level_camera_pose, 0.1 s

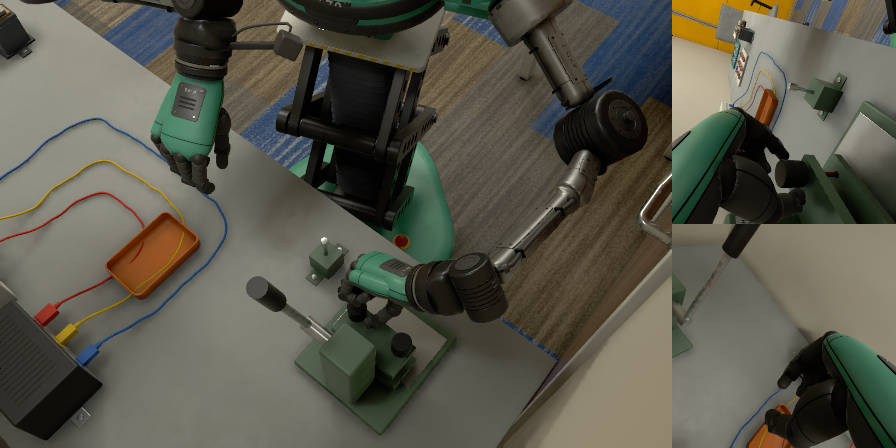R -183 676 458, 0 100 0, -35 0 -94, 13, tips 15 27 124, 15 66 125, 6 43 75, -10 40 67, -21 39 60. L -1 851 343, -43 87 -23, 61 9 -79, 19, tips 16 -23 124, 15 -71 126, 6 -43 73, -10 -40 63, -21 -38 57. Base. Camera 958, -4 87 49, 100 4 0
R454669364500600500465500406013t500500500i500500500m500500500r500500500l500500500 L500713336457587477561509421019t500500500i500500500m500500500r500500500l500500500 B500500500

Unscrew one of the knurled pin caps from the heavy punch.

L499713336451587501515509402019m500500501r500500502l501500501
